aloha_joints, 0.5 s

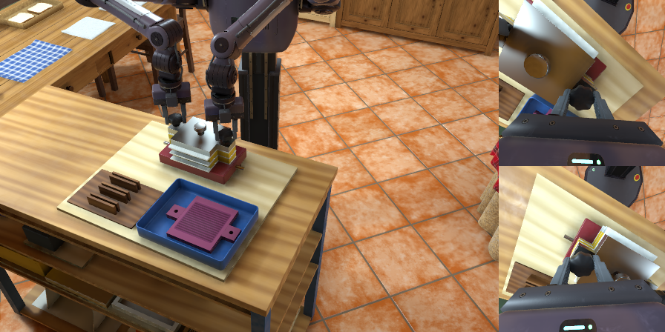R joints 116 53 -120 125 -75 8 145, 389 -218 152, 0 0 -100, -23 97 0, 42. L joints 127 -8 -134 94 -39 33 -154, 454 -49 152, 0 0 -100, -22 97 0, 42. Torso joints 783. Base. Camera 1584 166 1052, -74 -10 -67, -11 99 -2
[2.213, -0.140, -2.331, 1.640, -0.674, 0.578, -2.688, 0.38, 2.024, 0.928, -2.088, 2.179, -1.304, 0.134, 2.539, 0.38, 0.783, 0.000, 0.000, 0.000]

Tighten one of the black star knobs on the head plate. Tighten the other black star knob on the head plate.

[2.216, -0.145, -2.332, 1.638, -0.673, 0.582, -2.695, 0.49, 2.021, 0.929, -2.088, 2.181, -1.302, 0.131, 2.556, 0.49, 0.783, 0.000, 0.000, 0.000]
